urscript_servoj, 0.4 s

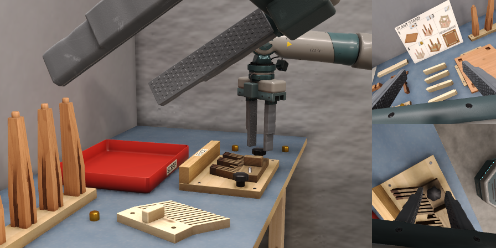R joints 97 45 -90 77 -86 96 146, 696 -367 78, 0 0 -100, -92 40 0, 50. L joints 8 87 50 137 -98 101 35, 437 507 351, 81 20 -55, 8 -97 -24, 128. Torso joints 566. Base. Camera 185 825 397, 51 -83 -20, -85 -52 0
servoj([1.6978, 0.7875, -1.5764, 1.3513, -1.5024, 1.6703, 2.5513]) # right
rq_move(156) # right
servoj([0.1449, 1.5236, 0.8665, 2.3903, -1.7153, 1.7603, 0.6064]) # left
rq_move(0) # left
set_torso([0.566])
set_base([0.000, 0.000, 0.0000])

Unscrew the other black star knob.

servoj([1.6820, 0.7941, -1.6139, 1.3680, -1.5069, 1.6183, 2.5285]) # right
rq_move(236) # right
servoj([0.1454, 1.5264, 0.8669, 2.3884, -1.7134, 1.7599, 0.6067]) # left
set_torso([0.565])
set_base([0.000, 0.000, -0.0003])
